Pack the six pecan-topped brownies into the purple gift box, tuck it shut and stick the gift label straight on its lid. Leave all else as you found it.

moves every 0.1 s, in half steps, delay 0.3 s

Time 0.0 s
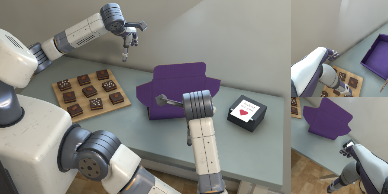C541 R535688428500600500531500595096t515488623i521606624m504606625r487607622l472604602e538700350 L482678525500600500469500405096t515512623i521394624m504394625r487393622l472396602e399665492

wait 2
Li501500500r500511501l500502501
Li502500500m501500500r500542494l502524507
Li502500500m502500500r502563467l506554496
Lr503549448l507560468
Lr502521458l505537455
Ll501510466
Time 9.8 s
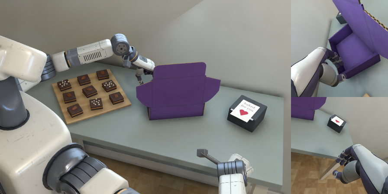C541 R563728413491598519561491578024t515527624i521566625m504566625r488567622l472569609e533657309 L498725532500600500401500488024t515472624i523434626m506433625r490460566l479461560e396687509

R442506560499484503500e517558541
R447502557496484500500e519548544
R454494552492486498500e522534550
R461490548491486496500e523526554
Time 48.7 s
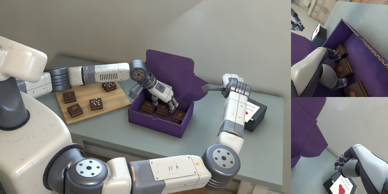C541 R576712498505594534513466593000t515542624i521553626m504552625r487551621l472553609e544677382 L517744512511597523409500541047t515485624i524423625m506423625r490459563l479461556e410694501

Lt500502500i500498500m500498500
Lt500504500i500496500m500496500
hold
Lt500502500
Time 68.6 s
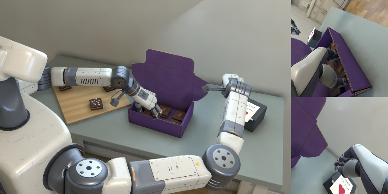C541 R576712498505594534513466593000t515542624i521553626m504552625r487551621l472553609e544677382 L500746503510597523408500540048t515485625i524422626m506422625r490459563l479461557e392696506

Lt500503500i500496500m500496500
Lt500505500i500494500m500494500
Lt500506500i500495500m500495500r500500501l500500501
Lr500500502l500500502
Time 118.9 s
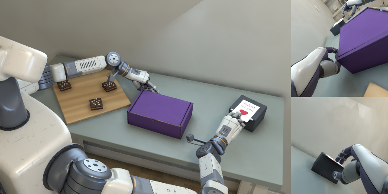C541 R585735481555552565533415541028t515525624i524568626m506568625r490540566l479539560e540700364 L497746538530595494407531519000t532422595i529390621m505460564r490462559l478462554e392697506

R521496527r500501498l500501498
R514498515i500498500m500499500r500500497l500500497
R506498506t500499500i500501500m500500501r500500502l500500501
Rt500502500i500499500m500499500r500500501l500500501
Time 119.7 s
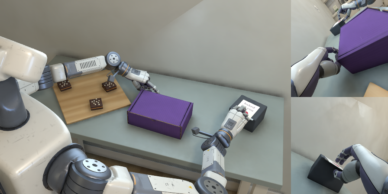C541 R592734488556550566532413538020t515531624i523565625m506566625r490540565l478539558e538701373 L497746538530595494407531519000t532422595i529390621m505460564r490462559l478462554e392697506

Ri500496500m500495500
Rt500502500i500496500m500495500
Rt500502500i500496500m500495500
Rt500503500i500496500m500495500
Ri500496500m500495500
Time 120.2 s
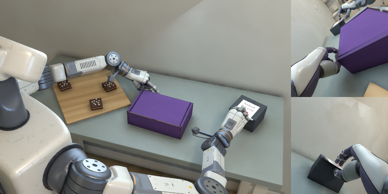C541 R592734488556550566532413538013t515533624i523561625m506561625r490540566l479539559e538701373 L497746538530595494407531519000t532422595i529390621m505460564r490462559l478462554e392697506

Rt499503500i500496500m500497500
Rt499501500i500495500m500500499
Rt500498500m500501499 Lt500501500
Rt500503499i499499499m500497499r500500499
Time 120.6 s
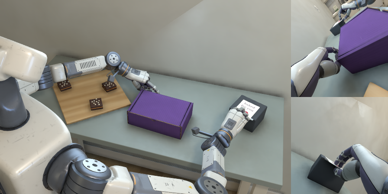C541 R592734488556550566532413538005t516536624i524556625m506556626r490541566l479539559e538701373 L497746538530595494407531519000t532422595i529390621m505460564r490462559l478462554e392697506

R500500500r500500497l500500498
R499496498
R494486494i500498499m500497499r500500497l500500497 Lt501500499
R491474489
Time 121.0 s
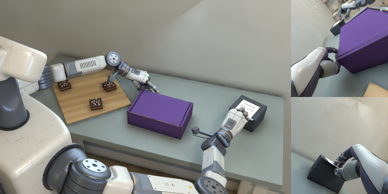C541 R592733488556549566532413537003t515536624i524554626m506555625r490541566l479539559e538701373 L497746538530595494407531519000t532422595i529390621m505460564r490462559l478462554e392697506

R488460484r500501498l500501498e515478470
R483446480e518472464
R482434478e519468461 Lt500500501
R486428485t500501500e517468467
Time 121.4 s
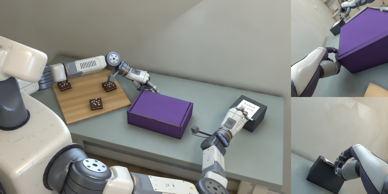C541 R591731488556550566532413538000t515538624i523553625m506553625r490540562l479539556e539700371 L497746538530595494407531519000t533422594i529390621m505460564r490462559l478462554e392697506

R472432496500496500500e515470475 Lt499500501
R441444510500492500500e510478485
R407458520500488500500e505488492
R390472526500488500500m500499500e500498504
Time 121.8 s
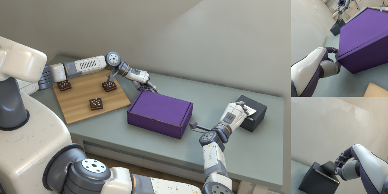C541 R588720484557550566532413538000t515539623i523553624m506552625r490541561l479540555e543694364 L497746538530595494407531519000t533422595i529390621m505460564r490462559l478462554e392697506

R384484527500486500500e497506511
R384490527502486499500e494512517
R385494526502486499500t500502499e493514523 L502496508
R385496526500488500500i500499500e492514530 L504490523
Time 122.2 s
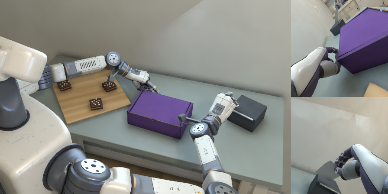C541 R573711487552550569530413540000t515539624i523553625m506552625r490541561l479540555e544691363 L497746538530595494407531519000t532422595i529390621m505460564r490462559l478462554e392697506

R384498527500486500500e490516534 L503468524503498505500
R384498527500486500500e487516538 L494440506504498514500e490450522
R385500526500486500500e485520541 L484420477505500520500e469436530
R382502525500486500500e481522546 L468424454504500523500e451436531
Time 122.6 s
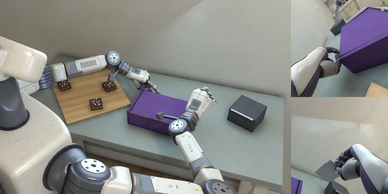C541 R551709492546549574526413542000t515539623i523553625m507552625r490541561l479540555e543693367 L498745539530595494407531519000t532422595i529390621m505460564r490462559l478462554e394696506

R384510524500486500500e477526548 L458444437504500523500
R388518527500488500500e474528550 L451460429505500525500
R409532519500490500500 L459474438503500521500
R447550505m500499499 L476488463
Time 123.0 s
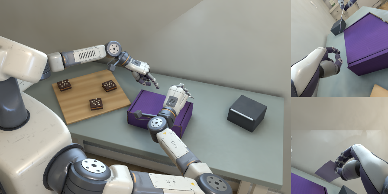C541 R528710497539549577522413544000t515539623i523553625m507552625r490541561l479540555e540697374 L495733537519598497404520519000t532422595i529390621m505460564r490462559l478462554e389686511

R482562490t500501500
R492562479
R492554475e492520482
R490542476e495512484
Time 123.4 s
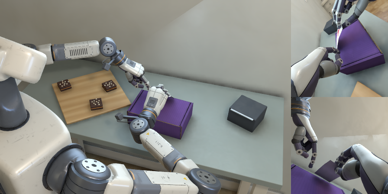C541 R510715501535549580519413545000t515539623i523553625m507552625r490541561l479540555e535703382 L486727526507600500402507519000t532422595i529390621m505460564r490462559l478462554e381679514

R492530479
R495522487
R498512492
hold
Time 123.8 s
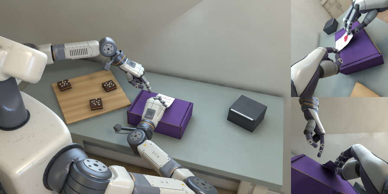C541 R509725496534549580519413545000t515539624i523553625m507552624r490541561l479540555e533708378 L486727526507600499402507519000t532422595i529390621m505460564r490462559l478462554e381679514

hold
hold
hold
R499500491500492500500 L535510484
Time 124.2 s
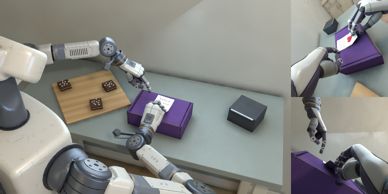C541 R508728494534549580519413545000t515539624i523553625m507552624r490541561l479540555e532709377 L487727526507600499402507519000t532422595i529390621m505460564r490462559l478462554e381679513

R498500485500486500500 L568520469
R500500484500488500500t501502500m500499500 L583528460
L568528469500500500500
L538536482
Ri500498500 L513542495
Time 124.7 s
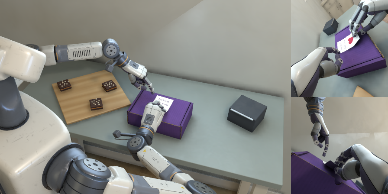C541 R508728493531549581517413546000t515539624i523553625m507552624r490541561l479540555e534708375 L492729523507600499402507519000t532422595i529390621m505460564r490462559l478462554e387680513

Rt500502499 L501534502
Ri500499500 Li499502501
R503502505t500501500i500500499m500499500 Li499502501
R506502506t500499500i500502500m500501500 L500518500
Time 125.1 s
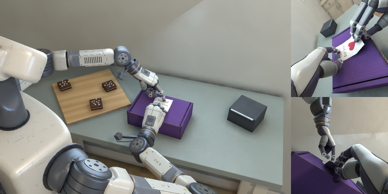C541 R508728492529549582516413546000t515539624i524552625m507552625r490541561l479540555e534707373 L501734519508600499402508519000t532422595i530389620m505460564r490462559l478462554e395683511

R505500509t500497500i500504500m500504500 L498498497i498503502e505486504
R507500508t500495500i500506500m500506500 L496480489i498504502e498472508
R506500506500500504500t500492500i500507500m500509500r500500502l500500502 L488478468i499505503
R506500503502500511500t499491500i500506500l500499503 L479488449i499505502
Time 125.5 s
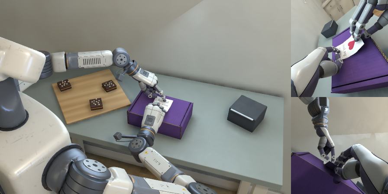C541 R507728492529549582516413546000t515538624i524553625m507552625r490541561l479540555e534707374 L501735519510599498402511519000t532422595i530387619m505460564r490462559l478462554e394684510

R505498501502500522500t498492501i500504501 L479516457i500501500
R510500501501500534500t498494501r500500502l500499502 L490538478i501499499
R512502500504498546500e504498486 L497536495
R514504501505496555500r500500502e504498484 L499526498
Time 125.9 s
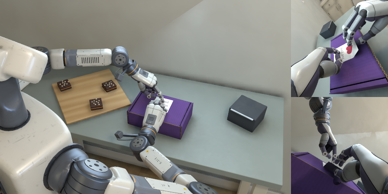C541 R508728494527550582519413546014t516532624i524560625m507561625r490541563l478540557e534707374 L499732514507600499402507519000t532422595i528391622m505460564r490462559l478462554e392681512

R517506502507494559500l501500501e503500482 L502522499
R517508502507494559500t499500500r500499501e501504478
R516508500507494556500t499501500 Li501504502
R514508501506494550500t499502500
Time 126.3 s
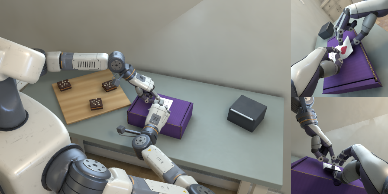C541 R509728493512553584541420545021t515527624i524562626m507562625r490541565l478539559e535707372 L498735511510600499402510519000t532422595i528387620m505460564r490462559l478462554e389683512

R511506498503496537500t499503500 Li501505502
R505506492503496524500t499503500 Li501505502
R499502487503498512500t499504500 Li501506502
R495500480t499504499
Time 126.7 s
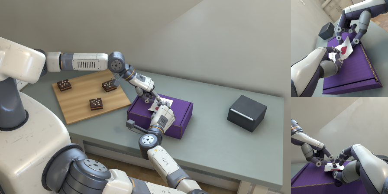C541 R510728493489549586565438543021t515526625i524562626m507562625r491540566l479539560e535708368 L498735511511599498402511519000t532422595i529388620m505460564r490462559l478462554e389683512

R491496473500500500500t500503499 Li499507503
R486494469e508490479
R492496479t501501500e507492484 Li497508504
Li497510504
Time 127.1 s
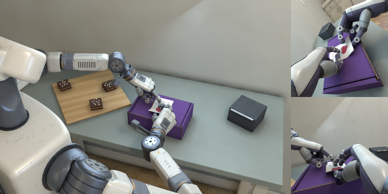C541 R510729491483546587572446543017t513530625i524562626m507562625r491540566l479539560e534709365 L498735511510599498402511519000t532422595i532387620m505460564r490462559l478462554e389683512

R501502502 Li497510504
Rt501499500 Li496511504
hold
Li496511504
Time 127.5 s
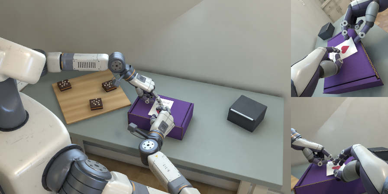C541 R508728487483547587571445543015t514532624i524562626m507562625r491540566l479539560e535708362 L498735511510599498402510519000t532422595i531386620m505460564r490462559l478462554e389683512

R502504503 Li496512504
R503504505
R503504505 Li496513504
Li496513504
Li496514504
hold
